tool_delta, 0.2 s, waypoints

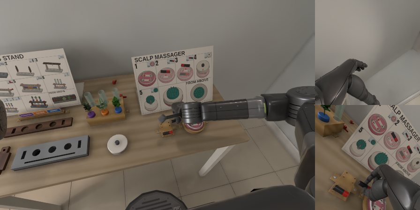R 93 600 395, 6 100 2, -22 0 98, 2, tips 14 34 124, 16 57 126, 6 44 67, -10 40 59, -21 39 54. L -149 -18 432, 100 -6 0, 0 5 -100, 96, tips 15 12 123, 21 -106 124, 4 -106 125, -13 -107 122, -28 -104 102. Base. Head -12 51. Camera 661, 0 78 63, 100 0 0

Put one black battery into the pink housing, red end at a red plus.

R454487497500493500498t502512496i502489496m500500497r500501499l500500499 L500500501500500500500 B500500500
